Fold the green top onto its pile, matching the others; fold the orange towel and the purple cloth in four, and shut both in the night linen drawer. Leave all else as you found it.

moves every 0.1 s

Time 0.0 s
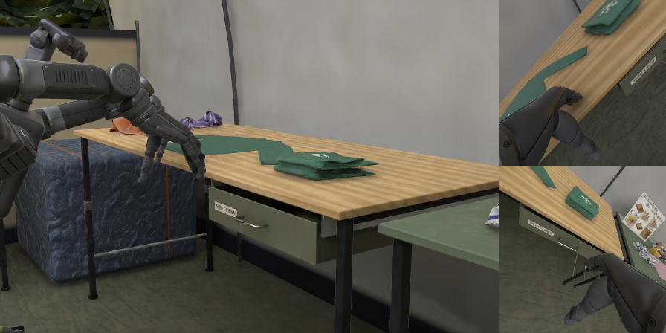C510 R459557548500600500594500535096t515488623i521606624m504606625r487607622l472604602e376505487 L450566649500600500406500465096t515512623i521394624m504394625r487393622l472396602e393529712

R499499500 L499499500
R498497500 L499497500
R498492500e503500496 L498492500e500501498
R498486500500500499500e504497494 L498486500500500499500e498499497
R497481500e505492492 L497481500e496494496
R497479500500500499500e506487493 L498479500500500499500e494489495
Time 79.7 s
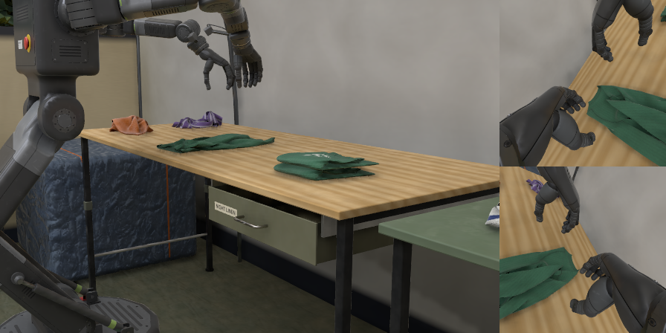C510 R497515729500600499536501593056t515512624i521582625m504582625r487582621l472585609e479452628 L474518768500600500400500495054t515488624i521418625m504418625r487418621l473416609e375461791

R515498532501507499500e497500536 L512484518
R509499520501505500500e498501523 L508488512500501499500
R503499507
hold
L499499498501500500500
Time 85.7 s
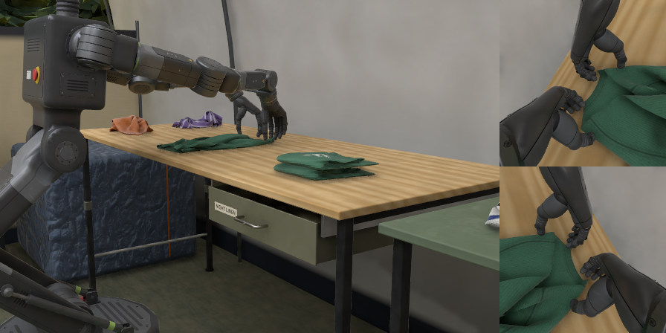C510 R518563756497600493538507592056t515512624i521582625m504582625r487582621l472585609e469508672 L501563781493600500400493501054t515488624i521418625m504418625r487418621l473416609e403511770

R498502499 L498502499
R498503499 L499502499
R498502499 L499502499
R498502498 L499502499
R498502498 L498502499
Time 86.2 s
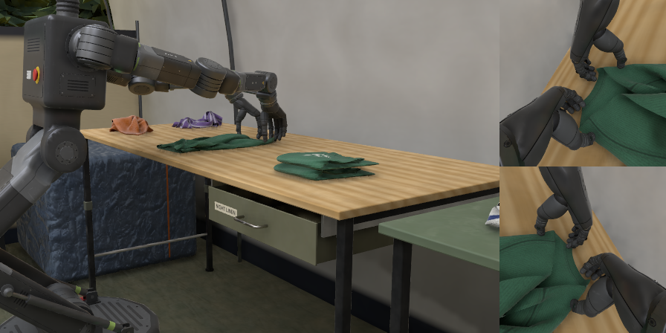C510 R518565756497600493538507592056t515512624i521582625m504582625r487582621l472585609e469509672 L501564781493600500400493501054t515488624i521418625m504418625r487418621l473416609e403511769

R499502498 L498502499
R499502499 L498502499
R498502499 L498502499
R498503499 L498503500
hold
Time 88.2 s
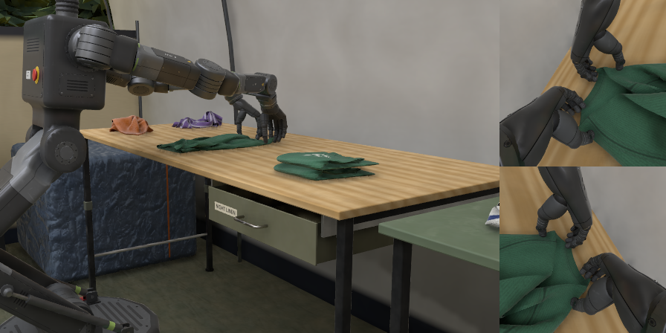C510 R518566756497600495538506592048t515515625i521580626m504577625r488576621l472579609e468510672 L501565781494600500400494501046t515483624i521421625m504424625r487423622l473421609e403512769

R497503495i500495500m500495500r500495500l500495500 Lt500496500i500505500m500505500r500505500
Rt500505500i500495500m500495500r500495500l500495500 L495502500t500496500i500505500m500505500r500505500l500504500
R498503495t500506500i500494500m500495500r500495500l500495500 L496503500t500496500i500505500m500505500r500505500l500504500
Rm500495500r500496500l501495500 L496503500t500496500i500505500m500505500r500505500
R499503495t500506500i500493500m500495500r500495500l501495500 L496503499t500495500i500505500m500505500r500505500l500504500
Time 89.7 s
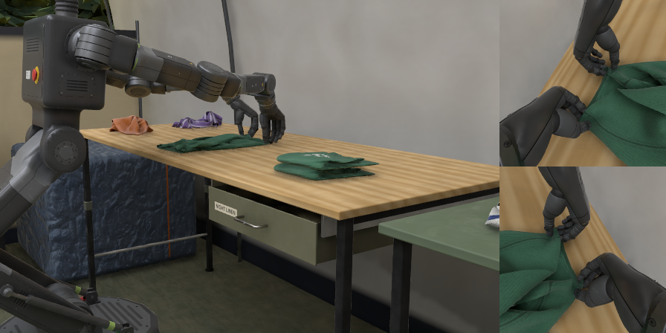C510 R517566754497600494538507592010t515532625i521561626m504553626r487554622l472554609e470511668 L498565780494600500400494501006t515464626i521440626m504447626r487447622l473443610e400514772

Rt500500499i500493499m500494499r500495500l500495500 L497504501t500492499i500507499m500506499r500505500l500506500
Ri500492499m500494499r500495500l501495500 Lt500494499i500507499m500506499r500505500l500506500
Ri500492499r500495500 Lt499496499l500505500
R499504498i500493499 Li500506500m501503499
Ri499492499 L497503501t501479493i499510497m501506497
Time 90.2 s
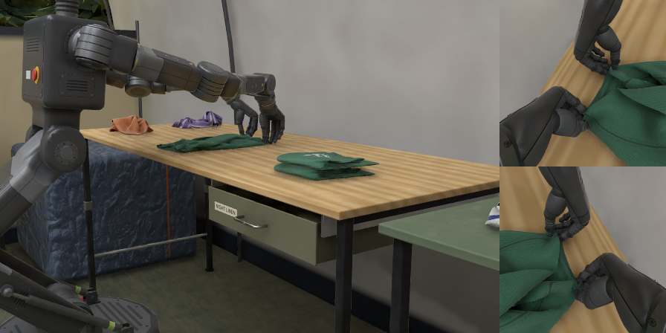C510 R517566754497600494538507592005t515531624i522554626m504548626r487547622l473549609e471511667 L498565781494600500400494501002t515464626i522444627m504450627r487453622l473451610e400514772

Ri499492498 Lt504463483i498518491m501511494
Rt501516496i499490497m500496498 Lt506451471i498525486m501516491
R500503497t503532487i498483492m501491495
Rt506544476i497476486m502487492 Li499524488m503516491
Ri497476487 Lt506454472
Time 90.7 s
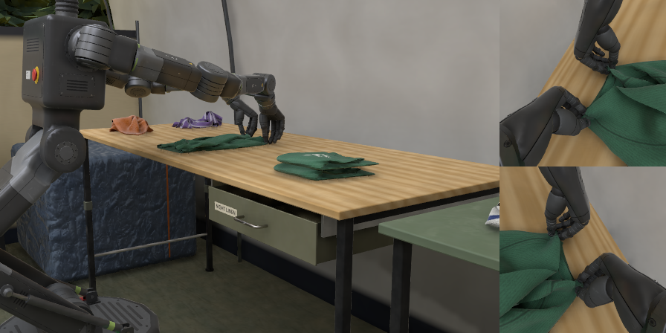C510 R517566754497600494538507592000t515537623i522552626m504547625r487547622l473548609e471512667 L498565781494600500400494501000t516461625i521446626m504448627r487453622l473451610e400514772

Rt506539478
Ri497473487m501494497
R500503498499500500500i497472486
R500503498 L498502500
R499498496500500500500t506537478i496471485 L497498500500499500500
R497493495501500499500 L495493499
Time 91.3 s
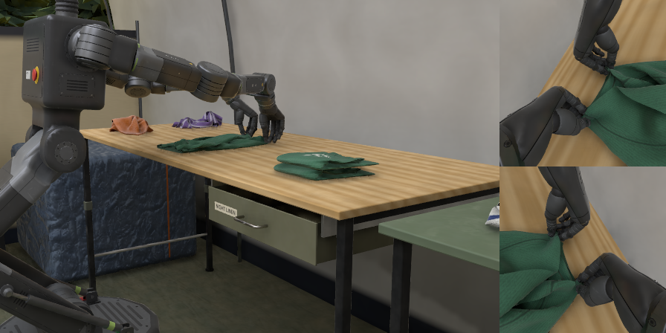C510 R517566754497600494538507592000t515540622i522554627m505539621r487547622l473548609e471512667 L498565780494600500400494501000t516460625i522445626m503448627r487453622l473451610e400514773

R496488494 L493489498501500499500
R494485493501500499500 L492485496501500498500
R494483494501500499500 L492485496
R494484495501500499500 L493486496500499499500m502517491
R493484494502500499500 L492486496500499499500
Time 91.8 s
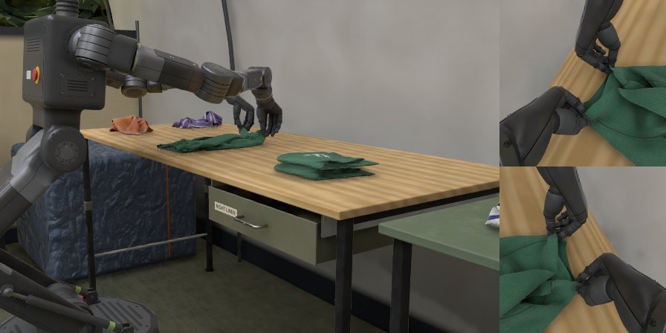C510 R514559751499600496538504592000t516541622i523554627m505539621r487547622l473548609e474512660 L495559779496600501400496500000t516459625i522445626m503448627r487453622l473451610e395514778

R490485493 L490485494500500498500
R489485491502500499500 L489484493500500498500m501517490
R489484492 L489484493500500498500
R489484492502501500500 L489484494499499498500
R489484492502501500500 L488484494499499498500
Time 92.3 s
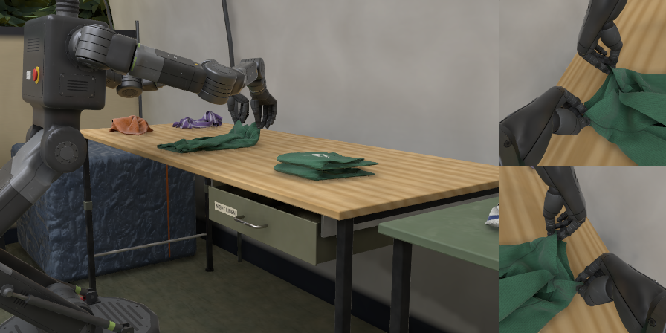C510 R509551748500600500539500592000t516541622i523554627m505539621r487547622l473548609e477512651 L490551776499600500400499499000t516459625i522445626m504448627r487453622l473451610e389515783

R490485491 L489484493500500498500
R489484492501500499500 L489484493
R489484492502500499500 L489484493500500498500
R489484492502500499500e504495489 L489484494500499498500
R490484492 L488485493500499498500
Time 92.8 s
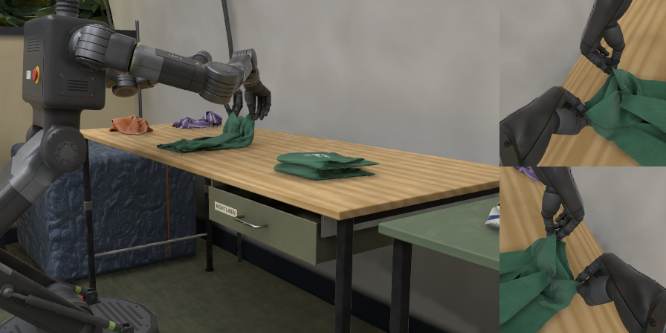C510 R504544744502600503539497592000t516541622i523554627m505539621r487547622l473548609e479511645 L485544772503600500400503499000t516459625i522445626m504448627r487453622l473451610e384514786

R489484492501500500500 L488484493
R487486491502500500500 L487486492500500498500e492495507
R486488490502500499500 L486487491500500498500
R486489489502501499500 L485489491500500498500
R485489489502501499500 L485489490500499498500
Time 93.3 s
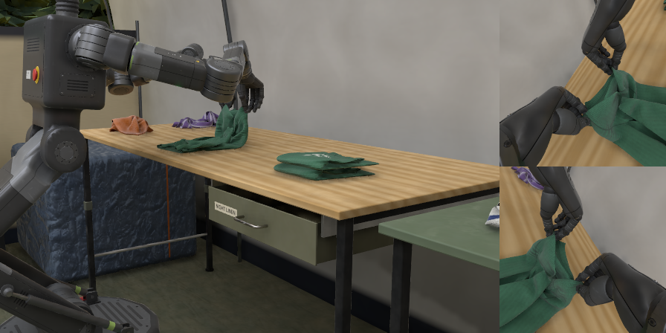C510 R498537740503600506540493591000t516541622i523554627m505539621r487547622l473548609e480510638 L478537768507600501400507498000t516459625i522445626m504448627r487453622l473451610e379513790

R485489489 L485489490
R484489489501500499500 L485489491500500498500
R485489489502500499500 L484489491500500498500
R485489489 L484489490
R485489489501500500500 L485489490500499499500
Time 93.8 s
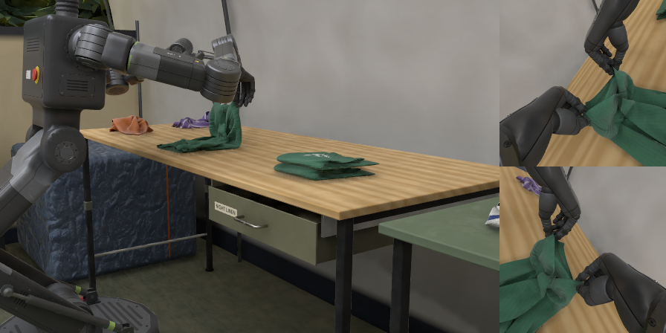C510 R491532734505599509540490591000t516541622i523554627m505539621r487547622l473548609e481510632 L471532763510599501401510497000t516459625i522445626m504448627r487453622l473451610e374513793

R484489489501500499500 L485489490500499498500
R485489490502501499500 L485490491500500498500
R486490490 L485490491500500498500
R490493493501500500500 L490493494
hold
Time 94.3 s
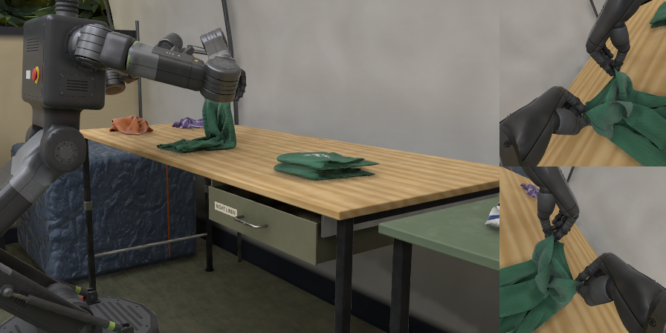C510 R484527730506599512541487590000t516541622i523554627m505539621r487547622l473548609e481509628 L464527759514599501401514497000t516459625i522445626m504448627r487453622l473451610e371513794

L499499500
hold
hold
R499498499
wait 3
R499499499 L498499499
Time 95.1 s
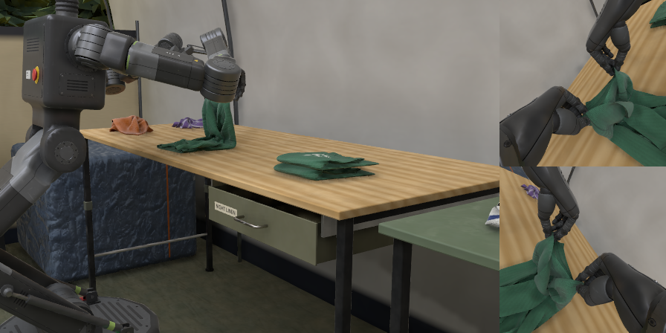C510 R484527730506599512541487590000t516541622i523554627m505539621r487547622l473548609e481509628 L464527759513599501401513497000t516459625i522445626m504448627r487453622l473451610e371513794

R494501495 L494501496500500499500
R488503492501499499500 L489503493
R485504490502499499500 L485504490500501498500
R485504490502499499500e499502487 L485504490500501498500
R486504490502499499500 L486504490500501498500
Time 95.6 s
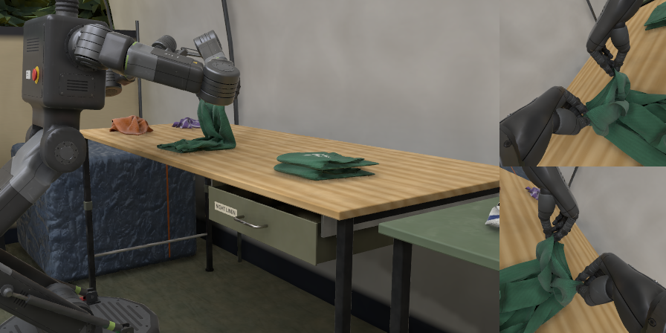C510 R479529726507599514540484590000t516541622i523554627m505539621r487547622l473548609e481511624 L460529755516599500401516498000t516458625i522445626m504448627r487453622l473451610e367515795

R486504490 L486504491500501498500
R486505490501499500500 L486504490
R486504490502499500500 L485504491500501499500
R486504490502499500500 L486504491500501498500
R486504490501499499500 L486505490500501498500
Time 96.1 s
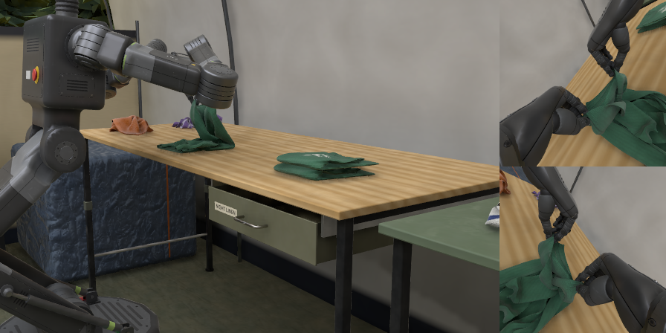C510 R473531722507598517539481590000t516542622i523554627m505539621r487547622l473548609e479513618 L453531751518598500402518499000t516458625i522445626m504448627r487453622l473451610e361518796

R486504490501499499500 L486504490500501498500
R486505490502499499500 L486505490e490501502
R487508491 L487507491500501498500e489503501
R487511492502499500500 L487510492500501498500
R488512492 L487513492500501498500
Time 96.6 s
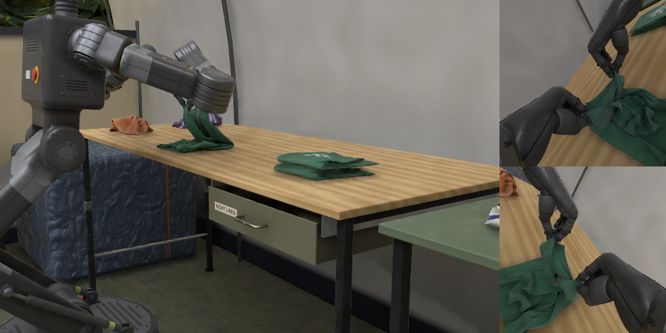C510 R466535717508598520537478590000t516542622i523554627m505539621r487547622l473548609e477516613 L447535746522598500402522501000t516458625i522445626m504448627r487453622l473451610e356520796

R489512491502499499500 L488512492500501498500
R489512491 L489512492500501498500
R488513491502499499500 L488513492
R488512492502498499500 L488513492500501498500
R488512492 L488512493500501498500
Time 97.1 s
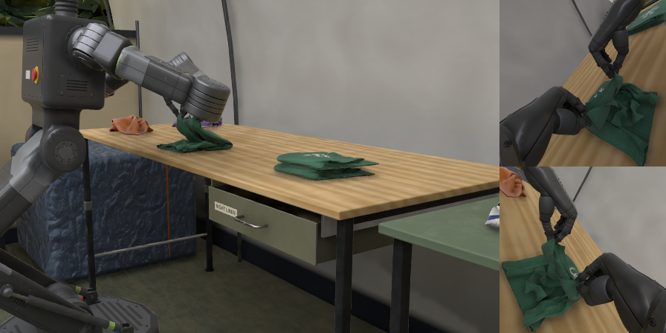C510 R460542713509597524535474590000t516542622i523554627m505539621r487547622l473548609e474521607 L441542742525597499403525503000t516458625i522445626m504448627r487453622l473451610e349525795

R489512492501499499500 L488512493500501498500
R489513492502499499500 L489512492500501498500
R489513492 L489513492500501498500
R491512492501498500500 L490512493500502498500
R491511493502498500500 L491512494
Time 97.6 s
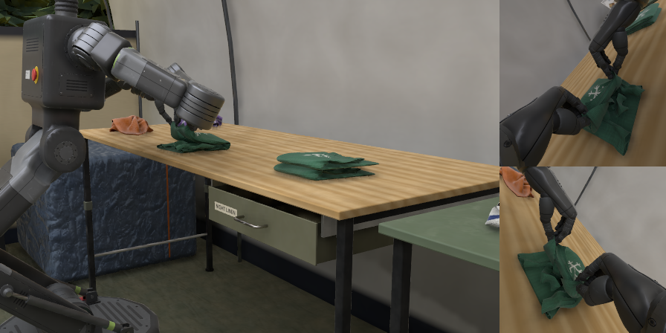C510 R455549709510596526533472590000t516542622i523554627m505539621r487547622l473548609e470524601 L436549738528596499404528504000t516458625i522445626m504448627r487453622l473451610e342529793

R492512494502498499500 L491512495500502499500
R492512494 L491512495500502499500
R492512494501499499500 L492511495500501498500
R494507496501499500500 L495507496
hold
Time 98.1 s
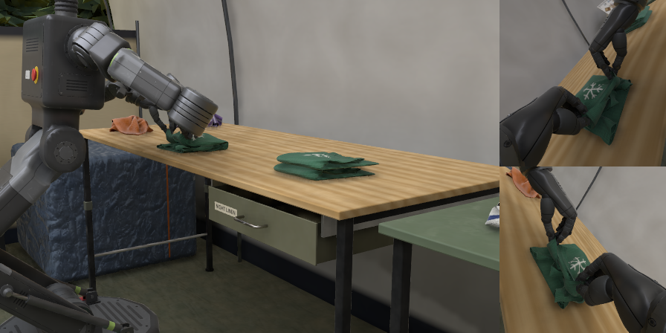C510 R451555706510595529530469590000t516542622i523554627m505539621r487547622l473548609e466527596 L432555735531595498405531507000t516458625i522445626m504448627r487453622l473451610e337531791

hold
hold
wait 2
R501500500 L500500501
L501500501
hold
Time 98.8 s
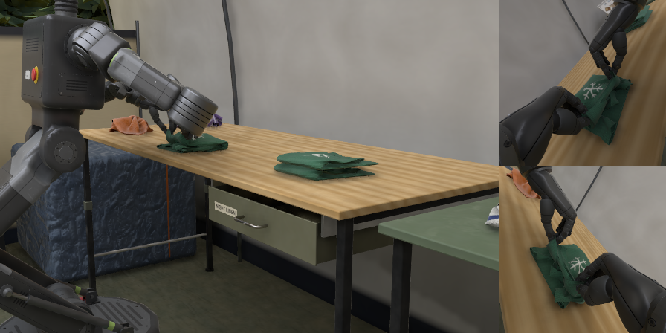C510 R451555707510595529530469590000t516542622i523554627m505539621r487547622l473548609e466527596 L432555736531595498405531507000t516458625i522445626m504448627r487453622l473451610e337531791

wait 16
R500500500t505535479
R498502499t504531483i496475488m500500499r500503500l499503500 L498502499500501500500t504462478i497520490m501513492r500497500l499497500
R497505498t501511495i498493496m499512502r500508500l497512501 L496504499t501485492i498504496m500498497r500492500l498492501
R497504498t500487502i498511499m499523504r499518501l498524501 L497504499t499514500i499488499m501485499r499481501l498480501
Rt499478503i499516499m499526504r500521501l500518500 Lt499524501i499485500m501482500r500479500l500479500
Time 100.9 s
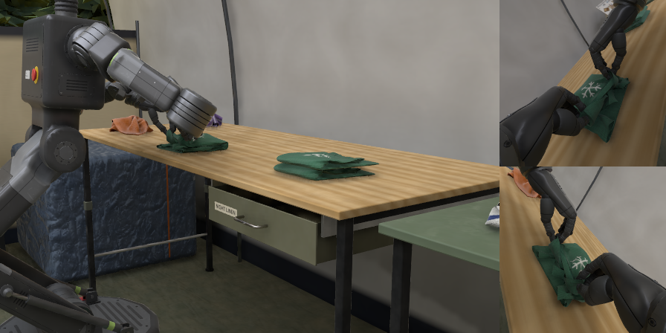C510 R450557706510595529530469590000t516542622i522559627m504549622r487556622l470561611e466528596 L431557735531595498405531508000t516456622i522441625m502443625r487444622l471441611e335531791

Rt499475503i499515498m500521502r501513500 Lt499527502i499484501m502482500
Rt500487501i499511498m501519500r501508499l502506499 Lt500513500m501491499r501492499l502494499
Rt500497500i499506498m502515500r500504499 Lt500503500i499497500m501497500l501497499
Rt500502500i499502499m501511500 L499499500i500501500
R498498498499499500500i499499499 L496498499500501501500m500501500
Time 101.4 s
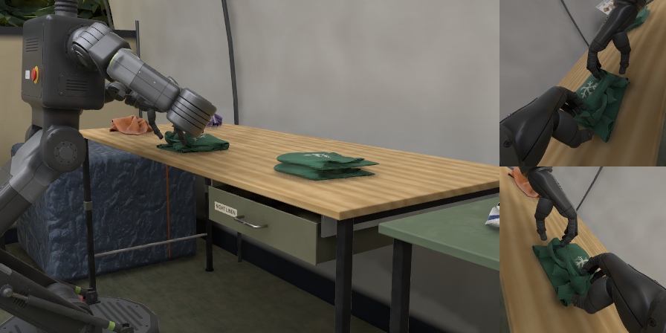C510 R450557706510595529530469590043t515521625i521578624m505579625r488572621l472574609e466528596 L431557735531595498405531508037t515479624i521427626m504427625r488428621l473426609e335532791

R497497495498498500500i499497500m500501500 L494497499500502502500i500502500
R496497493498498500500i500497501m500498501 L493496499501502503500
R496497493498497501500i501496502m499493501 L492497500501503503500
R496496492497496501500i501497501m499493501 L490496500500504503500
R495495491495496501500m500494500 L489495500500504504500
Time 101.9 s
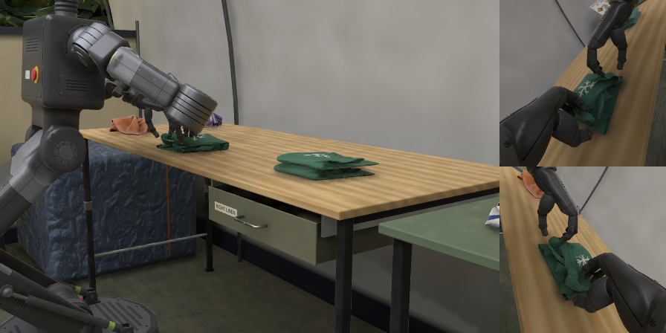C510 R449556703508596526526473593037t515522625i521573625m504575626r488572621l473575609e466524594 L427555735526596497404527512035t515479624i521428626m504428625r488428621l473425609e334528793

R495495490495495501500i500499500 L490494500501505505500
R496495491495495502500 L492495500501505505500
L495497500
hold
hold
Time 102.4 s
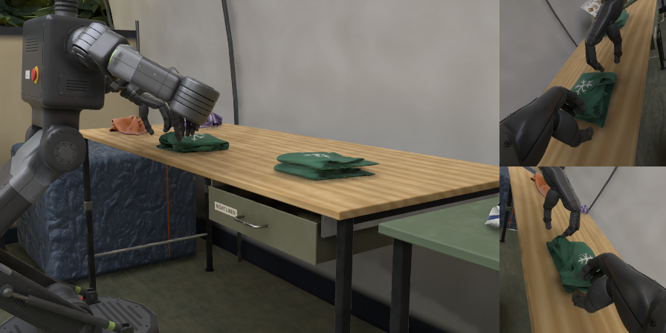C510 R447554699504598520521479596035t515522625i521572625m504572625r488572621l473575609e468520592 L423554735520598496404521518035t515479624i521429626m504428625r488428621l473425609e334524795

hold
hold
R506486496497500501500t500496500i500504500m500504500r500504500l500504500e507485500 L499487509500500503500t500504500i500495500m500495500r500495500l500496500e502483508
R512473492494499501500t500490500i500510500m500509500r500510500l500509500 L496474518501501506500t500510500i500489500m500490500r500490500l500490500e501471513
R514465491493499501500t500488500i500511500m500512500r500512500l500511500 L494466523502501507500t500511500i500488500m500489500r500489500l500489500
R513467491493500501500i500508500r500508500 L493467522501500507500t500508500
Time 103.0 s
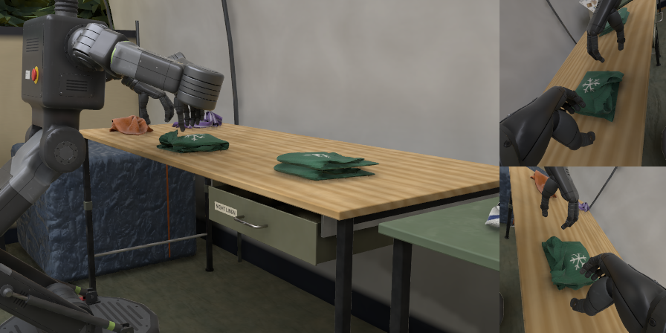C510 R451544696503599513520487597056t515512625i521582626m504582625r487583621l472585609e471512593 L421544742513599498403513519056t515488624i521417626m504418625r488417621l473415609e334515799

R514467490493500502500m500504500 L493467522501500507500
R514467490493500502500 L493467522501500508500
R514466490493499502500 L493467522501501508500
R512469491493499501500 L494469520501501507500
R508480494 L496480512
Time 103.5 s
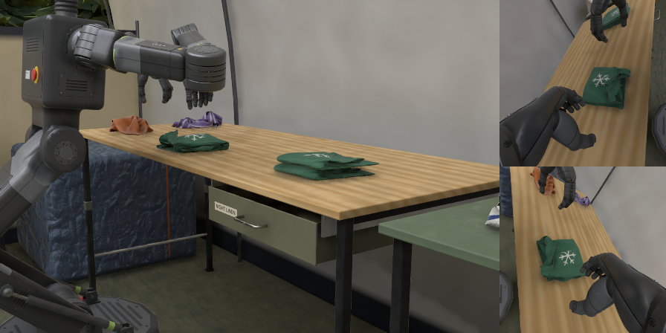C510 R459528691501600501520499598060t515509625i521584626m504584625r487585621l472587609e475502594 L418528753501600499402501520060t515490624i521416626m504416625r488416621l473413609e333503802

L498491504501500502500
hold
R499499500 L500500499
hold
hold
hold
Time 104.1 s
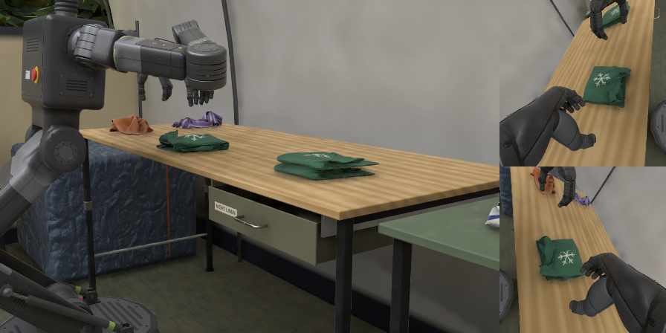C510 R459527691501600500520500598060t515509625i521584626m504584625r487585621l472587609e475501594 L417527753499600500402499520060t515490624i521416626m504416625r488416621l473413609e333502802

hold
hold
R500502506500493501500t500494500i500506500m500506500r500506500l500505499 L498499504
R500505513500486501500t500489500i500512500m500511500r500512500l500509497 L497498509
R500506517500483500500t500484500i500516500m500516500r500515500l500513495 L497497513500501500500
R499506518500483499500t500484498i500512499m500516499r500513500 L497496513
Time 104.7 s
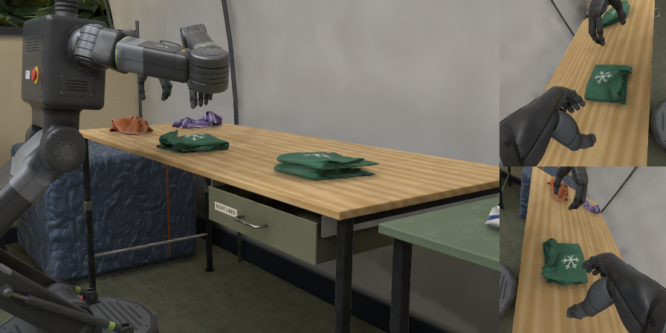C510 R459529696500600500501500600090t515495625i521600626m504599626r487599622l473597606e477503598 L417527757499600500402499521060t515490624i521416626m504416625r488416621l473413609e330501802

R499505517500483500500i500509498 L497496513
R499505516500484500500m500505500r500506500l499506497 L497497513500501499500
R499506516500483500500 L497497512
R499506516500483500500l500503498 L497497512
R499505516500483500500e505503520 L497497512
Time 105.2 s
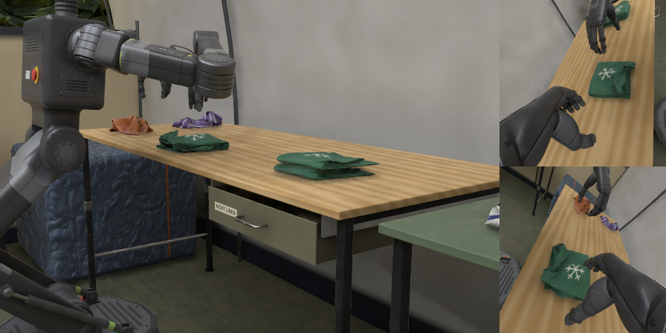C510 R458533705500600500471500596096t515488623i521605625m504606625r487607622l472604602e479506608 L415526764500600500402500522060t515490624i521416626m504416625r488416621l473413609e324499801

R500505516500484500500 L497496512500501500500
R500505516500483500500 L497496511
R499505516500483500500 L497497512500501500500
R499505516501483500500 L497497512
R499505516501483500500l500499501 L497496512
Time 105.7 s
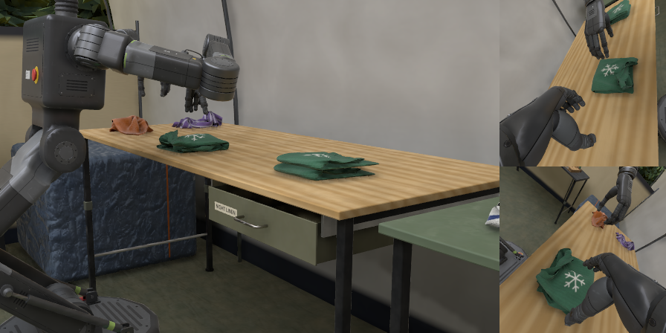C510 R458536714500600500443500582096t515488623i521605625m504606625r487607622l472604602e481508620 L414524770500600499403500523060t515490624i521416626m504416625r488416621l473413609e320498801

R499505516500483500500 L497496511500501500500
R499505516500484500500l500501500 L497497511
R499505516500484500500l500501500 L497497511
R500505516500483500500 L497496512
R500505516500483500500 L497496512500501500500
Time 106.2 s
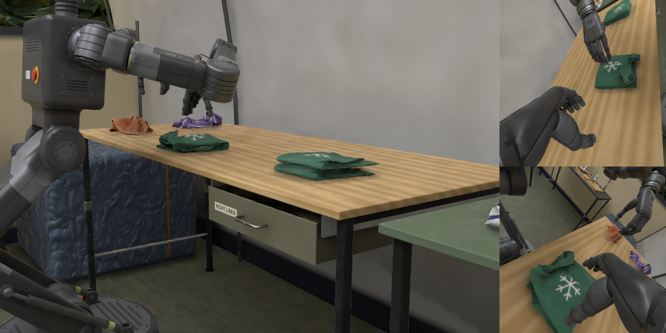C510 R458539723499600499421500561096t515488623i521605625m504606625r487607622l472604602e481510635 L412523777500600499403500524060t515490624i521416626m504416625r488416621l473413609e317496800

R499506515500484500500 L497497510
R499510510500488500500 L498498505
R499514505501492500500 L499498501
R500517502501494500500
R500517503500494500500
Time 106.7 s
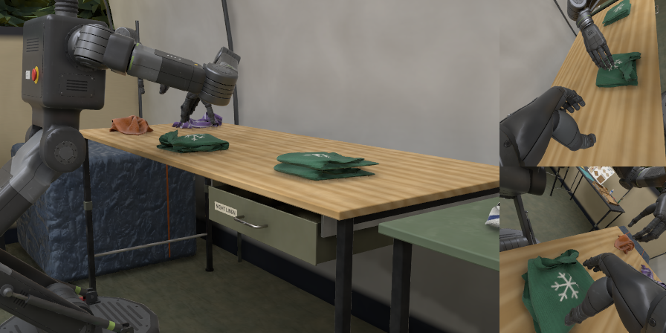C510 R458546727499600500411500546096t515488623i521605625m504606625r487607622l472604602e479513644 L412523779500600499403500525060t515490624i521416626m504416625r488416621l473413609e316496800

R499517503500494500500e497503508
R499517504500494499500
R499517503500494499500
R499516503500495500500
R500510501501497500500
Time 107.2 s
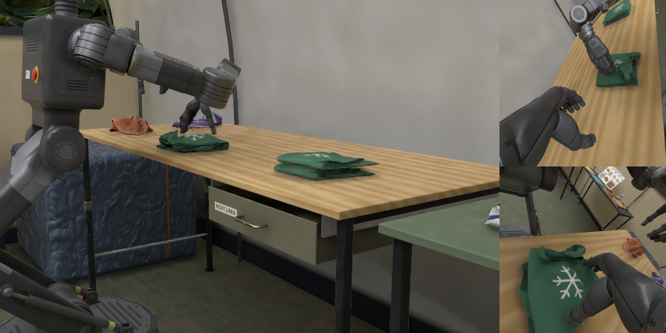C510 R457555730500600499407500537096t515488623i521605625m504606625r487607622l472604602e477515648 L412523779500600499403500525060t515490624i521416626m504416625r488416621l473413609e315495800

hold
hold
R499498498500500500500
hold
R500499499
hold
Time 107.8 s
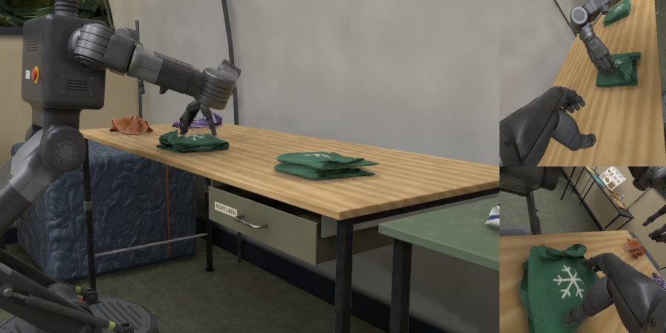C510 R457555730500600500407500536096t515488623i521605625m504606625r487607622l472604602e477516648 L412523779500600499403500525060t515490624i521416626m504416625r488416621l473413609e315495800

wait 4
R500500499
R500502499
R499503499
R499502499
R500502499
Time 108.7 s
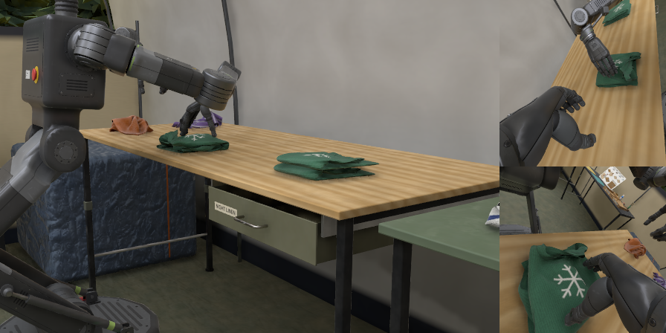C510 R457556730500600500407500536096t515488623i521605625m504606625r487607622l472604602e476516648 L412523779500600499403500525060t515490624i521416626m504416625r488416621l473413609e315495800

R500502498
R500502498
R500502499
R500502499
R499502499
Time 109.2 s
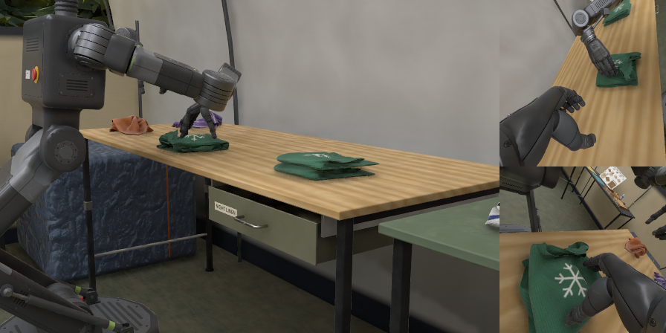C510 R458558730500600500407500536096t515488623i521605625m504606625r487607622l472604602e476517648 L412523779500600499403500525060t515490624i521416626m504416625r488416621l473413609e315495800

R499502499
R500502499
R500502499
R500502499
R499502499
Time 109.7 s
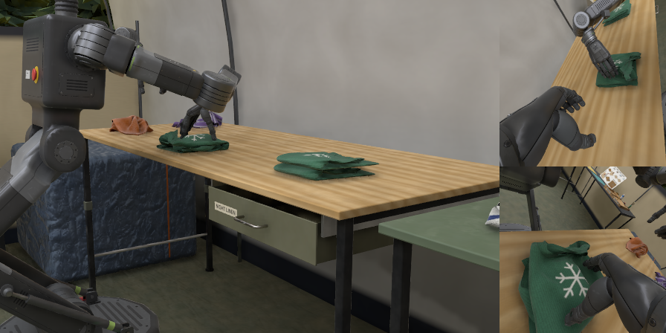C510 R457559730500600500407500536096t515488623i521605625m504606625r487607622l472604602e476518648 L412523779500600499403500525060t515490624i521416626m504416625r488416621l473413609e315495800

R500502499
R500502498
R500502498
R500502499
R500502499
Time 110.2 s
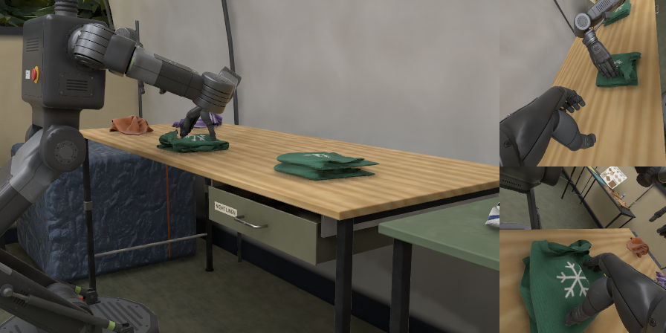C510 R458561730500600500407500536096t515488623i521605625m504606625r487607622l472604602e475519648 L412523779500600499403500525060t515490624i521416626m504416625r488416621l473413609e315495800

R499502499
R499502499
R500502499
R500502499
hold
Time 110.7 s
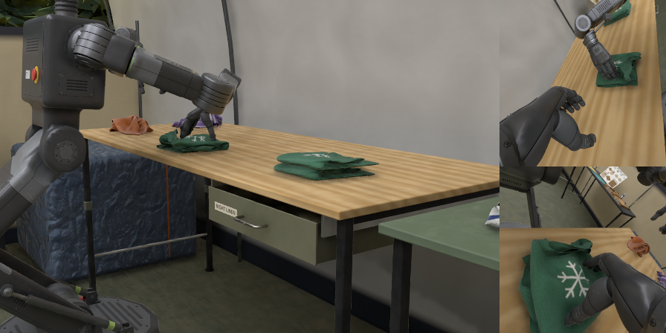C510 R458563730500600500407500537096t515488623i521605625m504606625r487607622l472604602e475519648 L412523779500600499403500525060t515490624i521416626m504416625r488416621l473413609e315495800

Rt501500500
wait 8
Rt500501500
hold
Rt500502500
hold
Rt500502500
Rt500503501
hold
R500500498
hold
R500501499t500501500
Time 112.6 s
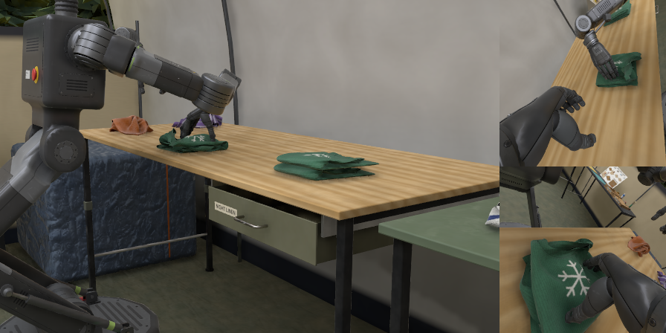C510 R458563730500600500407500536096t515491623i521605625m504606625r487607622l472604602e475519648 L412523779500600499403500525060t515490624i521416626m504416625r488416621l473413609e316495800

hold
hold
R499500499
hold
hold
R500501499t501501500i500502499
